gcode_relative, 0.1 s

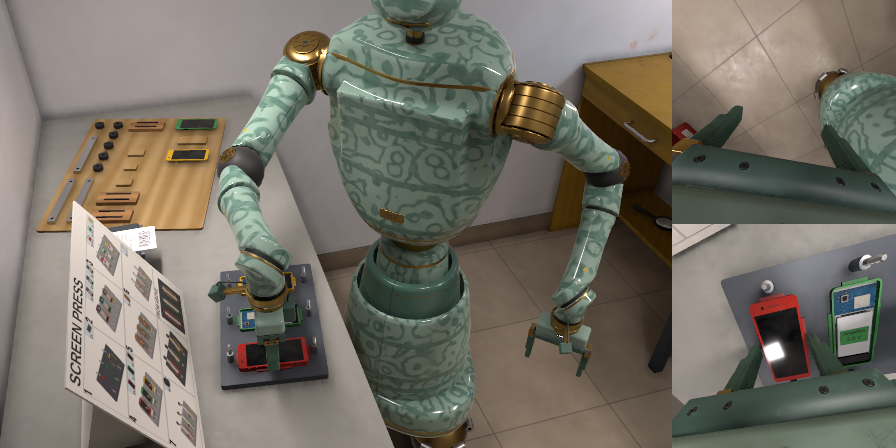R 593 -31 836, 0 0 -100, -79 -61 0, 64. L 84 407 528, 1 0 -100, 0 -100 0, 110. Base. Camera 1240 459 1744, -69 -38 -61, -48 87 0

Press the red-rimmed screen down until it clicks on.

T1 G91 G1 X-0.6 Y0.1 Z0.7
